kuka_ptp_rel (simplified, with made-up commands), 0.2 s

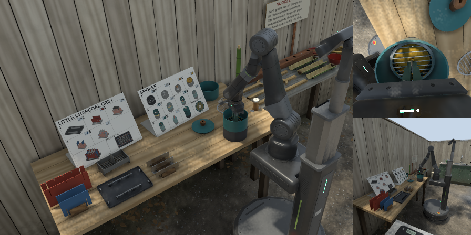R joints -19 27 118 0 35 -55, 379 41 110, 0 0 -100, 96 -27 0, 3. Torso joints 471. Base. Camera -793 1118 1331, 69 -41 -60, -55 -83 -8

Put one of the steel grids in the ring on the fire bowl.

PTP_REL {A1 -0.05, A2 1.40, A3 0.43, A4 -0.01, A5 -1.83, A6 0.06}
GRIP(0.0)
